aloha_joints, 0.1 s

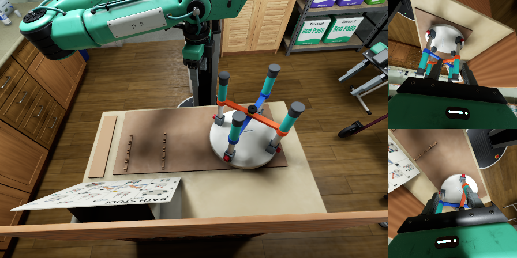R joints 83 32 -80 122 88 -97 23, 446 -72 357, 1 2 -100, -92 40 0, 70. L joints 75 81 -84 102 124 -65 -73, 517 398 315, 8 -64 -76, 99 13 0, 50. Torso joints 772. Base. Camera 916 -107 766, -54 0 -84, 8 100 -5
[1.308, 1.421, -1.474, 1.787, 2.170, -1.135, -1.275, 0.45, 1.452, 0.557, -1.401, 2.137, 1.527, -1.691, 0.409, 0.64, 0.772, 0.000, 0.000, 0.000]

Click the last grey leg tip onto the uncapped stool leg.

[1.303, 1.421, -1.477, 1.784, 2.171, -1.131, -1.283, 0.45, 1.451, 0.724, -1.384, 2.160, 1.543, -1.688, 0.267, 0.64, 0.775, 0.000, 0.000, 0.000]
